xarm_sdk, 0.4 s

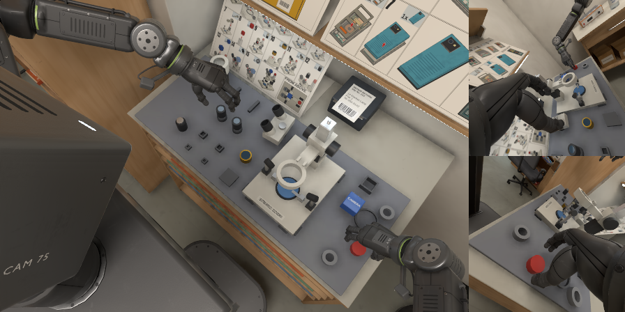R 426 -255 51, 0 0 -100, -1 100 0, 58, tips 13 4 104, 20 75 105, 6 75 105, -9 34 55, -18 33 50. L 403 189 269, 9 -24 -97, -37 89 -26, 59, tips 13 -3 104, 20 -75 106, 5 -75 105, -8 -34 55, -17 -33 50. Base. Camera 144 -141 883, 28 32 -91, 68 -73 -5
right.set_servo_cartesian([426.0, -255.3, 51.1, -179.9, 0.1, -179.5])
right.set_gripper_position(609)
right.move_thumb(12.7, 4.3, 104.4)
right.move_index(19.7, 74.7, 105.2)
right.move_middle(5.7, 74.7, 105.4)
right.move_ring(-8.6, 34.0, 55.2)
right.move_little(-18.3, 32.9, 49.9)
left.set_servo_cartesian([403.2, 188.8, 269.4, -165.1, -0.3, -157.4])
left.set_gripper_position(625)
left.move_thumb(12.7, -3.2, 104.1)
left.move_index(20.2, -74.7, 105.6)
left.move_middle(5.1, -75.5, 105.1)
left.move_ring(-8.0, -34.0, 55.1)
left.move_little(-17.4, -33.2, 49.7)
base.move(0.0, 0.0, 0.0)

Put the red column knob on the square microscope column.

right.set_servo_cartesian([425.9, -255.4, 42.6, -179.9, 0.1, -179.4])
right.set_gripper_position(543)
right.move_thumb(12.7, 10.3, 104.4)
right.move_index(19.7, 68.6, 105.2)
right.move_middle(5.7, 69.7, 105.4)
right.move_ring(-8.6, 34.0, 54.6)
right.move_little(-18.1, 32.9, 49.9)
left.set_servo_cartesian([404.2, 188.9, 269.2, -165.1, -0.3, -157.4])
left.set_gripper_position(627)
left.move_thumb(12.9, -2.4, 104.3)
left.move_middle(5.1, -75.9, 105.1)
left.move_ring(-8.1, -34.0, 54.7)
left.move_little(-17.8, -33.2, 49.3)
